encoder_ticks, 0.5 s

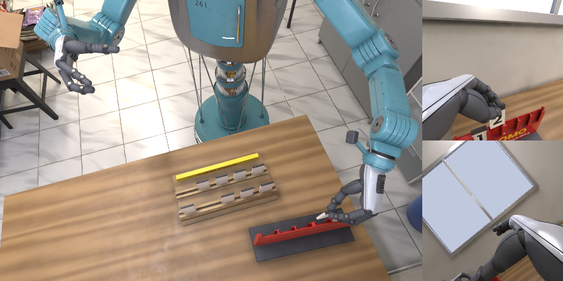R joints 49 20 -10 100 82 -57 52, 552 -85 485, -8 100 -6, 99 9 13, 96, tips 15 -12 123, 21 106 124, 4 106 125. L joints 38 55 -13 75 65 -52 41, 608 485 246, 39 -51 -77, -82 -58 -3, 1, tips 15 -38 124, 24 -55 125, 6 -54 125. Torso joints 362. Base. Camera 849 326 940, -41 -23 -88, -37 93 -8
2605,2280,1932,3181,2981,1403,2637,96,15,-12,123,21,106,124,4,106,125,2482,2678,1904,2904,2785,1456,2514,1,15,-38,124,24,-55,125,6,-54,125,362,0,0,2048

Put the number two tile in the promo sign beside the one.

2605,2280,1932,3182,2981,1403,2637,96,15,-12,123,21,106,124,4,106,125,2492,2659,1896,2856,2807,1483,2425,0,16,-49,121,23,-50,123,5,-47,121,362,0,0,2048
